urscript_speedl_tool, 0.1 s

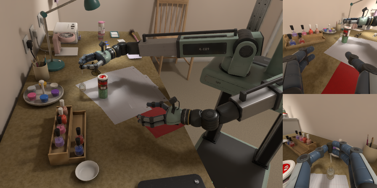R -232 513 910, -70 9 -71, -71 -7 70, 9, tips 0 -13 145, 12 14 147, -12 13 146. L 65 560 657, -91 23 36, 37 0 93, 80, tips 0 49 145, 12 -48 147, -12 -48 147. Camera 656, 5 58 81, 100 -8 0

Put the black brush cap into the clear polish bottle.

speedl(in_tool([-0.059, 0.004, 0.007, 0.00, 0.00, 0.00]), a=5) # right
rq_move(255) # right
set_thumb([0.000, 0.000, 0.000]) # right
set_index([0.000, 0.000, 0.000]) # right
set_middle([0.000, 0.000, 0.000]) # right
speedl(in_tool([0.000, 0.000, 0.000, 0.00, 0.00, 0.00]), a=5) # left
rq_move(93) # left
set_thumb([0.000, 0.000, 0.000]) # left
set_index([0.000, 0.000, 0.000]) # left
set_middle([0.000, 0.000, 0.000]) # left
